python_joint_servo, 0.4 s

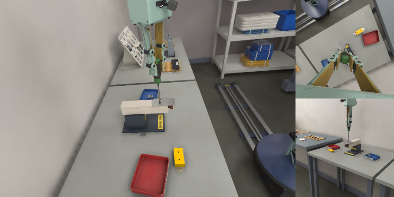R joints -9 42 79 1 60 -135, 911 141 304, -1 1 -100, 59 81 0, 30. Torso joints 156. Camera 882 706 570, 11 -80 -58, -99 -6 -11
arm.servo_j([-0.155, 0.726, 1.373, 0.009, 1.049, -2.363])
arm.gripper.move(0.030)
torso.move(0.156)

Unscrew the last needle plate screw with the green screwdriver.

arm.servo_j([-0.160, 0.727, 1.374, 0.001, 1.044, -2.929])
arm.gripper.move(0.022)
